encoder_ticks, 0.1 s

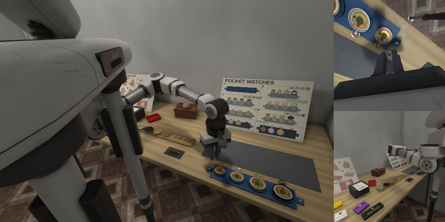R joints 42 101 94 109 81 84 20, 190 -469 67, 0 1 -100, -18 98 1, 15. Torso joints 584. Base. Camera -292 -298 548, 89 1 -45, -5 -99 -11
2521,3192,3113,3291,2969,2999,2270,15,584,0,0,2048

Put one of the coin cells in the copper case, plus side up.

2578,3181,3127,3257,2980,2989,2247,12,584,0,0,2048
